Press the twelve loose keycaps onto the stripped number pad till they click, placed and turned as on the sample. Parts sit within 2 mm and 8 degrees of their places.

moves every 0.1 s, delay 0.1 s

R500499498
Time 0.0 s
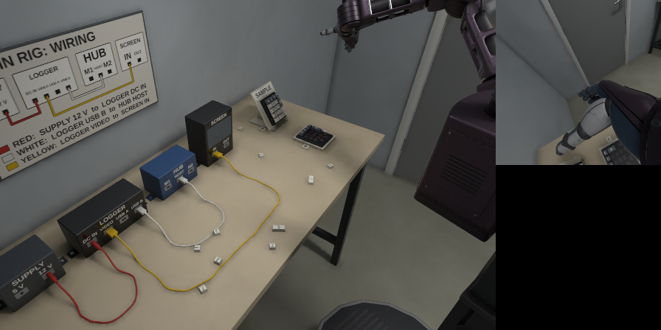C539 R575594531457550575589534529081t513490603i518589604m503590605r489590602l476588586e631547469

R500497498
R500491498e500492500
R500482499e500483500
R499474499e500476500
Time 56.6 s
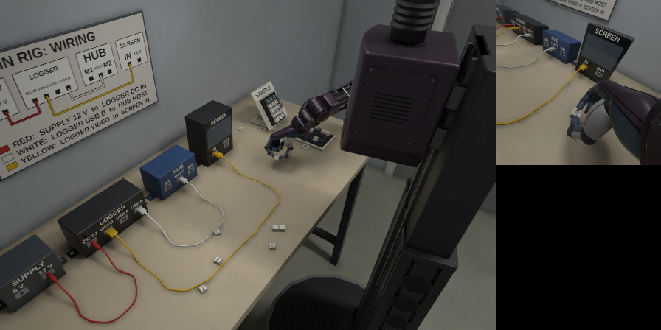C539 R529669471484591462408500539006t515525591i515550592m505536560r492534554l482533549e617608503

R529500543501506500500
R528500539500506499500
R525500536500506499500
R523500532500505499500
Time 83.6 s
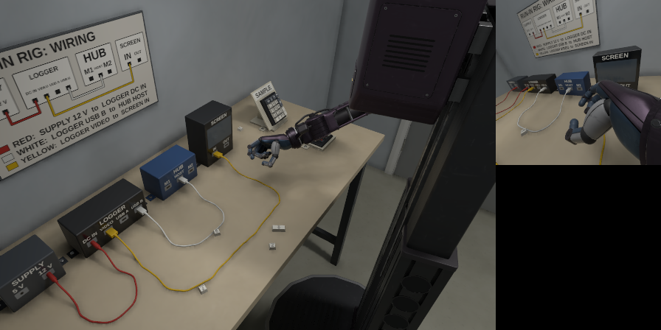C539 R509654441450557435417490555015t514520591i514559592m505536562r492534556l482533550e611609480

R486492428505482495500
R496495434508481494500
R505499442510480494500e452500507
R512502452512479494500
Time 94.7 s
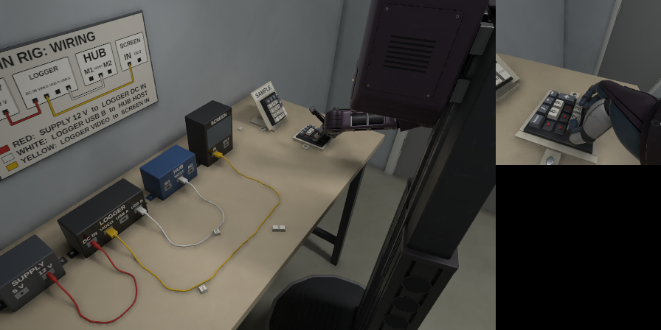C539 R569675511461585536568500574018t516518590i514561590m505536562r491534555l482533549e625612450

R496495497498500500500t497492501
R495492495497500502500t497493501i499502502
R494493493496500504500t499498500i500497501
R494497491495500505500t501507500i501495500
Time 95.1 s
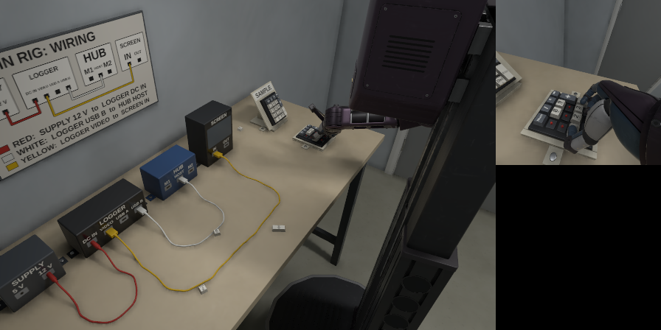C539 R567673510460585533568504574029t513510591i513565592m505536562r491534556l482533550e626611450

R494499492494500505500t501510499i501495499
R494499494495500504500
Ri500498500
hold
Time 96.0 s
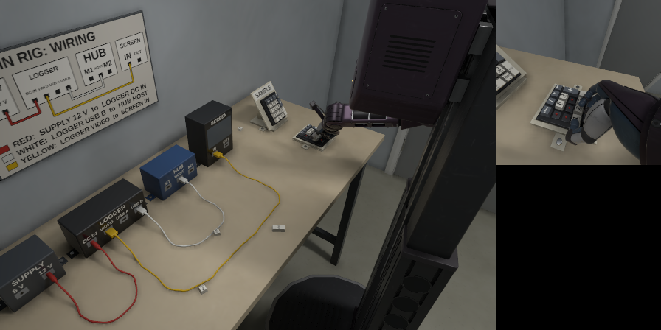C539 R565673507454584527567514573015t514520590i514559592m505536562r491534556l482533550e626611449

R496509498
R496511499
R495512499
R495512498i499502503
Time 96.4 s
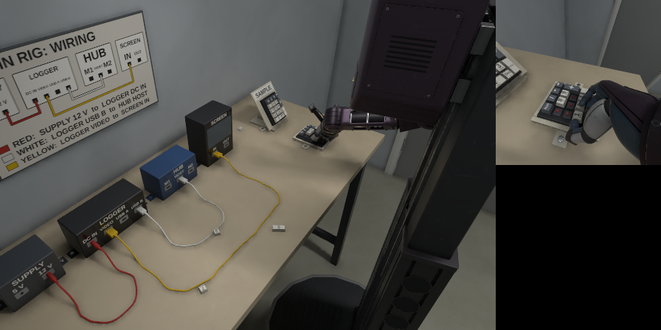C539 R564674507454584528567512573015t514520590i515558588m505536562r491534556l482533550e625612449

Ri498503505
R495510498i498503506
hold
Ri497503507
R495504498497499497500i497504507e498500506
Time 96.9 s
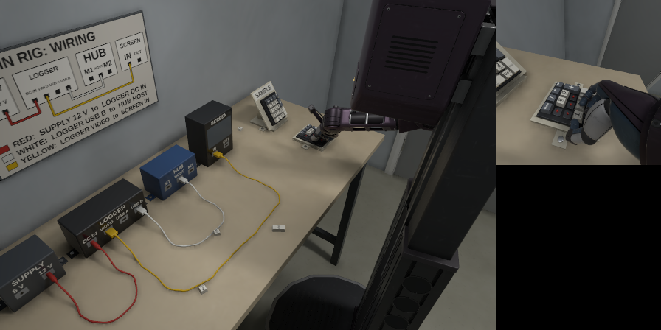C539 R564675507455584529568511573015t514520590i515558588m505536562r491534556l482533550e624612448

R494493497497498491500i496505508e495502505
R488485490498492486500e493504497
R480481479500483486500i498503504e493505487
R473483467500476489500i500498498e498502485
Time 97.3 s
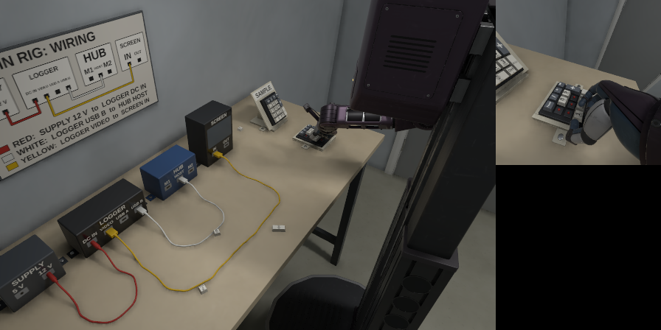C539 R563672505463589525566506575017t514520590i513562596m505536562r491534556l482533550e622613449

R469490461500471494500i501497496
R467496459500468497500i501497496
R466500460500467498500
R465500459499467498500
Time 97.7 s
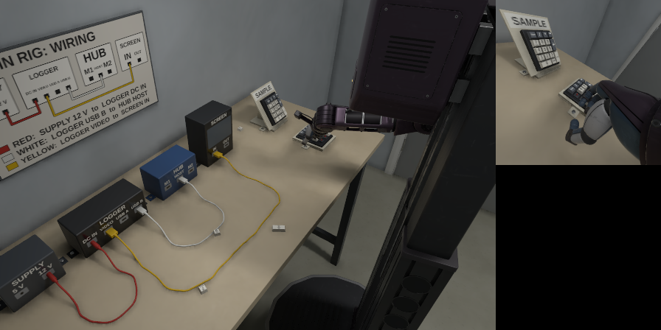C539 R550668489466593511530499595016t514519590i514560592m505536562r491534556l482533550e623613446

R464500458499467499500e499499516
R465500457499467499500e496501519
R465500458500467498500e491502521
R465500459500468498500e486504520
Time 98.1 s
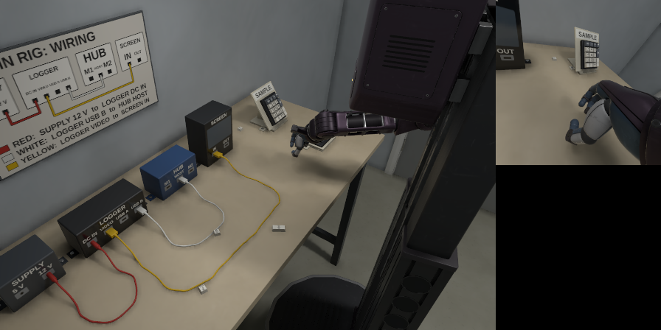C539 R539668475466594498492499600016t514519590i514559592m505536562r491534556l482533550e622613450

R464500459500468499500e482505521
R464500458500467499500
R464500458500467498500
R464500458501467498500
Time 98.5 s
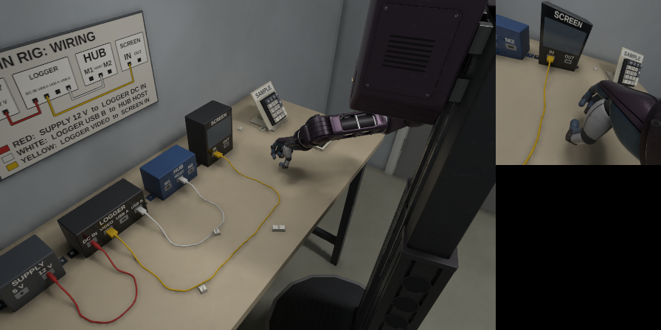C539 R526667459472595485452499587016t514519590i514559592m505536562r491534556l482533550e616615457

R464500458501467499500
R464500458501467499500e460506521
R464500458501467499500e454504521
R464500459501467498500
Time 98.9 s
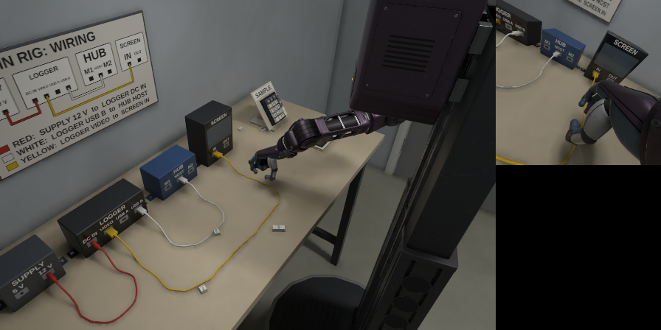C539 R512667442482596477419499559016t514519590i514559592m505536562r491534556l482533550e602619464

R464499459501468499500
R464499458501467499500
R464499457501467499500
R464499458501468499500
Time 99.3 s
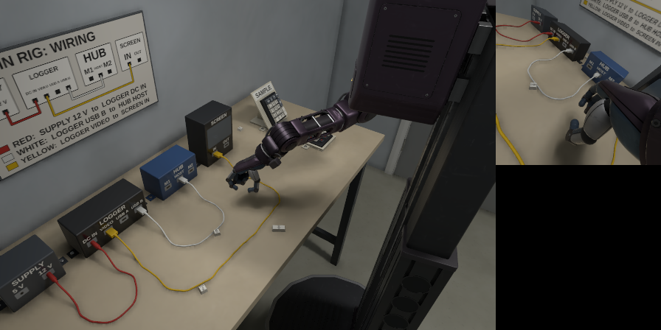C539 R498667424496597474401499513016t514519590i514559592m505536562r491534556l482533550e577619469

R464499458501468500500
R468502461501471500500e438483496
R475508468501477500500e448483494
R485512478500485500500
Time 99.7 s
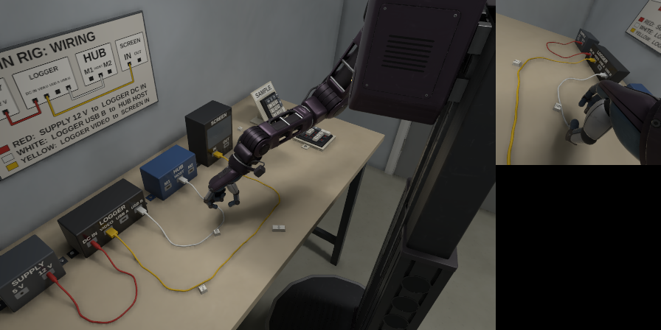C539 R486668409506597477404500473016t514519590i514559592m505536562r491534556l482533550e554613467

R493514488
R499517493
R502523494
R503525494
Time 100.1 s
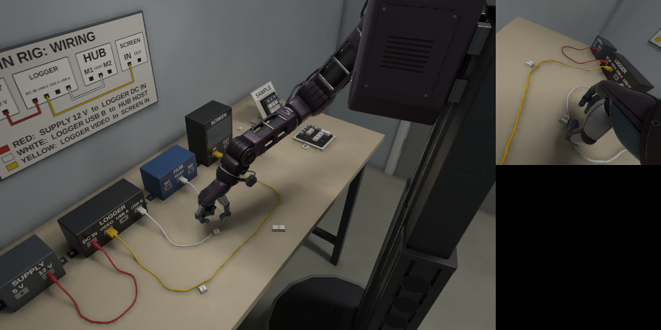C539 R483674404508597477407499464016t514519590i514559592m505536562r491534556l482533550e550613463

R502522494
R501515496
hold
hold
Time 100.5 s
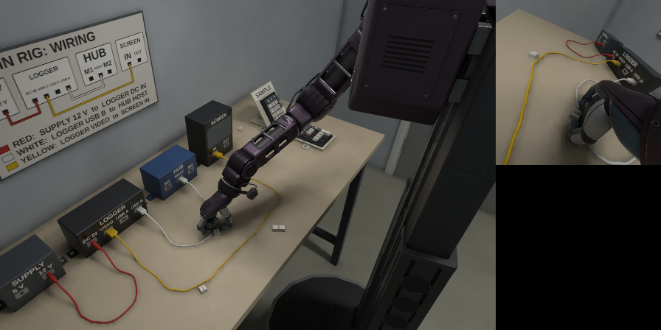C539 R484681402508597477407499464016t514519590i514559592m505536562r491534556l482533550e550613459

hold
Rt501504500i501495499
hold
Ri501495500
Rt500502500i500495500
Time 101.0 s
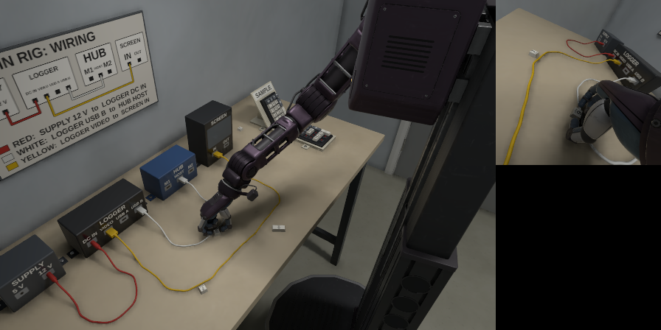C539 R484682402508597477406499465011t514522590i515556591m505536562r491534556l482533550e550614459

Rt500502500i500495500
Rt500502500i500495500
Rt500503500i501495500
Rt500503500i501495500
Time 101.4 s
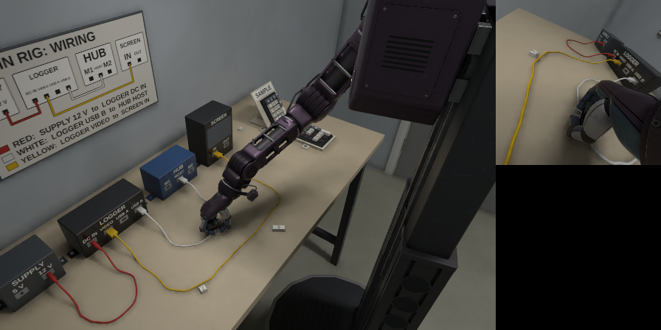C539 R484682402508597477406499465006t514525590i515550592m505536562r491534556l482533550e550614459

Rt500500499i500499499r500500499
Rt500500499m500500499l501500499
Rr500500498
Rm500500498
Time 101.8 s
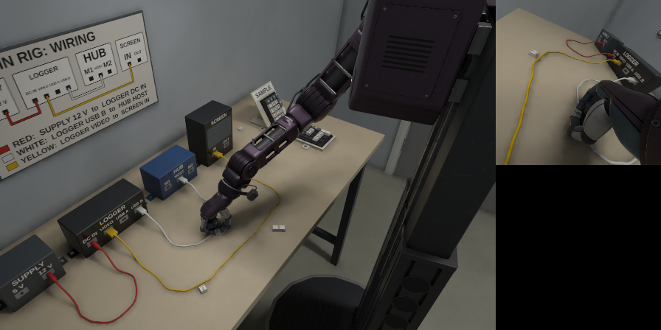C539 R484682402508597477406499465006t514524590i515550592m505536562r491534555l482533549e550614459

hold
hold
R500487500t500501500
R502473502
R511467515500498500500
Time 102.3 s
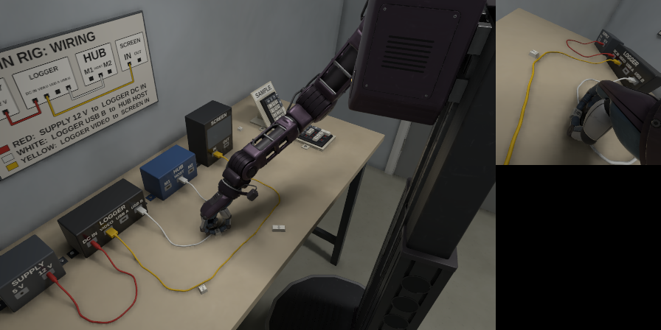C539 R484680402508597477406499465006t514524590i515550592m505536560r491534554l482533549e551614460

R522471528500496499500
R530482541500494499500
R535492546500493500500e524484552
R536498549500492500500e525480551
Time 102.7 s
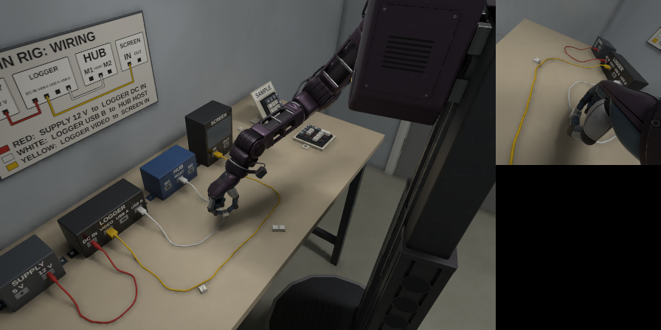C539 R492669414509597478408500460006t514525591i515550592m505536560r491534554l482533549e559610479

R537499549500492499500e526477548
R537500549500493499500e526474545
R537500548500493499500e525471541
R536500549500493499500i500498500
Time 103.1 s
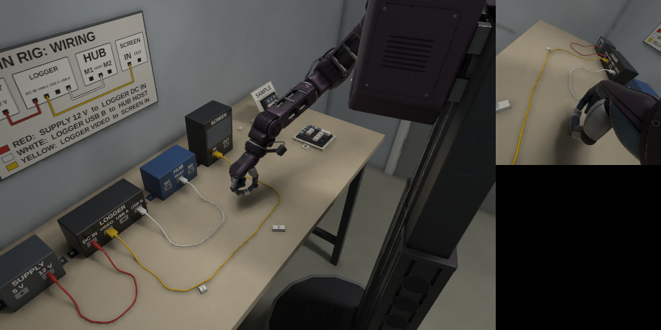C539 R506669433511597479413500451006t514525591i515550592m505536560r491534554l482533549e570601496

R535499549500493499500
R533499545500493500500
R530499540500494500500
R526500534500495499500
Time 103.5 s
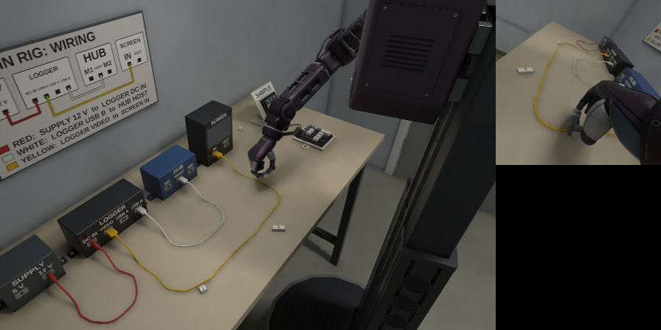C539 R520669451513597480418500443005t514525591i515550592m505536560r491534554l482533549e577588508

R522500529500496499500
R519499526500496500500
R519499525500496500500
R521499527500495499500
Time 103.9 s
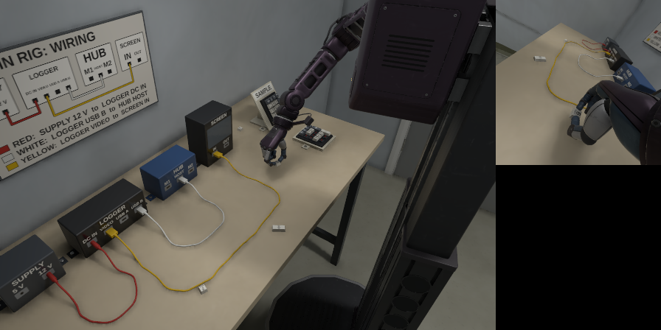C539 R528668463514597481421500439005t514525591i515549592m505536560r491534554l482533549e582581512

R523499529500495499500
R526499534500495500500
R529500538500494500500
R532499543500493500500
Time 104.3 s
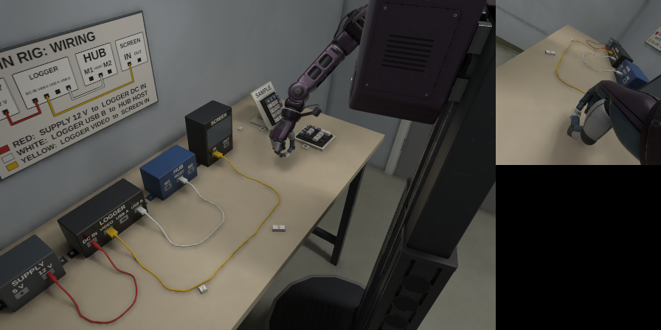C539 R538668476516597482425500434005t514525591i515549592m505536560r491534554l482533549e592578514

R535499546500493500500
R535499547500493500500
R536499548500493500500
R536499548500493499500e507492502
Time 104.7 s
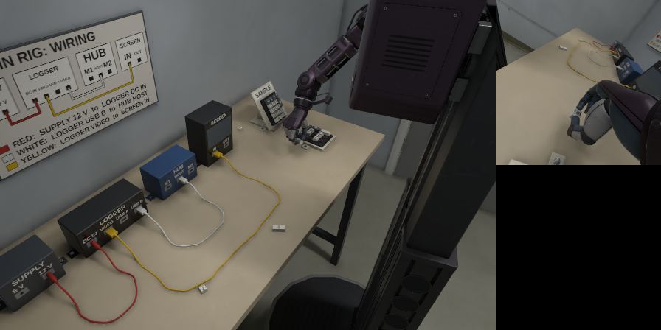C539 R549668491517597483430500428005t514525591i515549592m505536560r491534554l482533549e598575514

R535500547501493499500
R529502541501493500500
R523505531500495500500
R515511519500497499500
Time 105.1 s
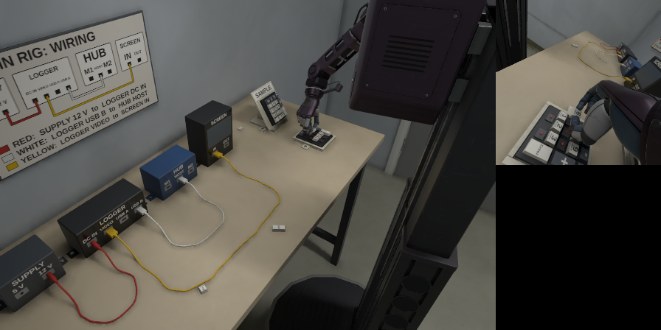C539 R564668511519597485438500422005t514525591i515549592m505536560r491534554l482533549e600574514

R508514509
R503511503501499499500
hold
hold
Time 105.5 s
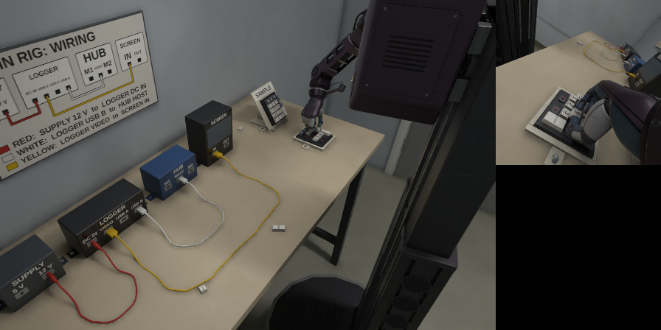C539 R567673515520597485439500420005t514525591i515550592m505536560r491534554l482533549e598579513

hold
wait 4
R498501499
R497504499
R497505499
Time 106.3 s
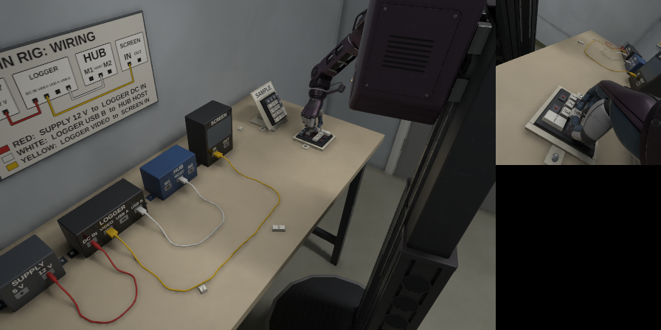C539 R567673515520597486440501420005t514525591i515550592m505536560r491534554l482533549e597579513

R498504500
hold
R499501499
Ri500499500
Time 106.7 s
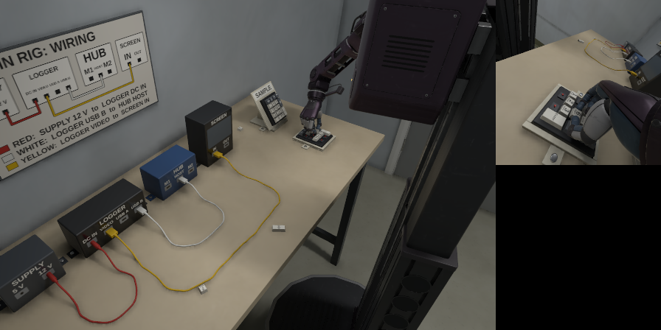C539 R566675515520597486440501420005t515525591i515550592m505536560r491534554l482533549e596581512

Rt500499500i500501500
Rt500496501i500503500
Rt499494501i499506500
Rt499491500i499509499m500500501r500500501l500500501
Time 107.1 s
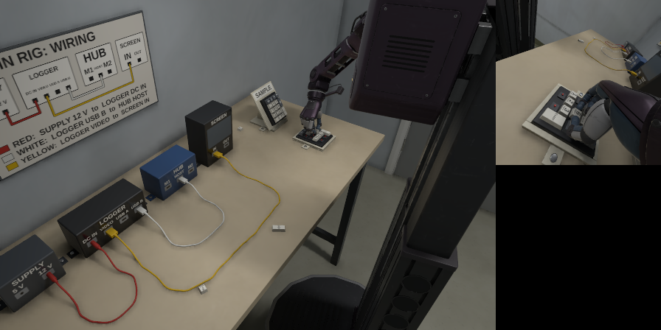C539 R566675515520597486440501420007t515524590i515551592m505536560r491534554l482533549e596581512

Rt498491500m500500502
Rt498493500r500500501
R500499500i500501500r500500501
R501494501501500499500t499497501
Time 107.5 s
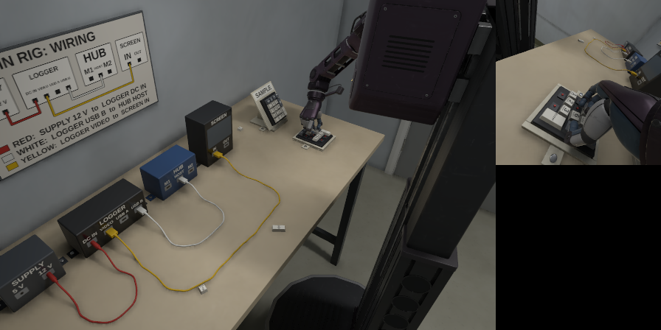C539 R566675515520597486440501420020t513516590i514560591m505536562r491534555l482533549e596581512

R502490502502500498500t500498501
R504491503504500497500t501504501
R505495505506500496500t501506500
R505498505507500496500
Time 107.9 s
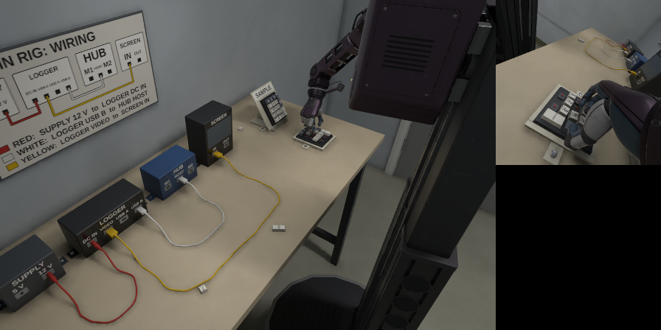C539 R567672517523597489440505420020t513515591i514559592m505536562r491534555l482533550e598576514

R505499505506500496500
hold
hold
R500499500
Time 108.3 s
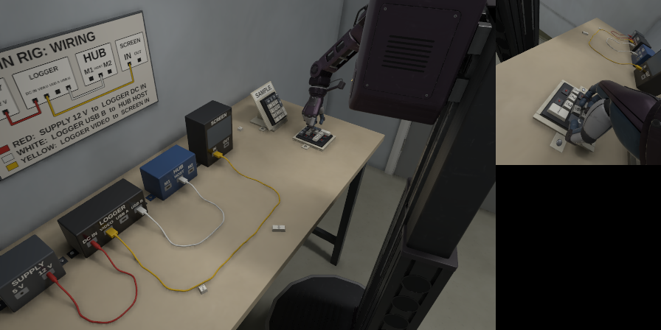C539 R569672519527596496440513421016t514519591i514559592m505536562r491534555l482533550e599575514

hold
hold
R500503499501500499500
R501506500
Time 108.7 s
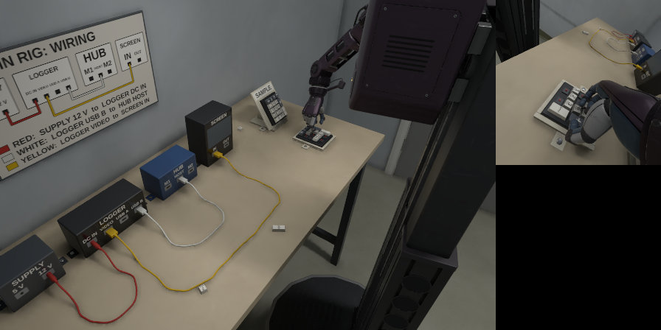C539 R569672519527596496440513421016t514519591i514559592m505536562r491534555l482533550e599575514

R501506500501500499500
R500504499
R499502499
hold
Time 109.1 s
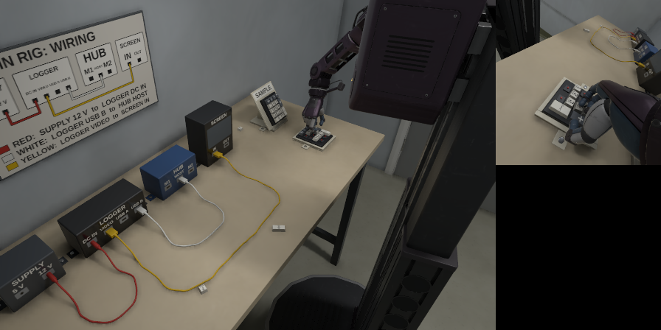C539 R569674519528596496440514421016t514519591i514559591m505536562r491534555l482533550e598576514

R499501500
hold
R499501501
R499500501i499501501
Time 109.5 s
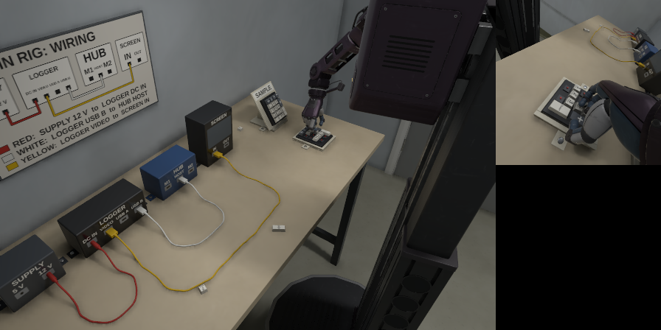C539 R569674519528596496440514421016t514519591i514558591m505536562r491534555l482533550e598577513

R499497499
R500493497
R501493497
hold
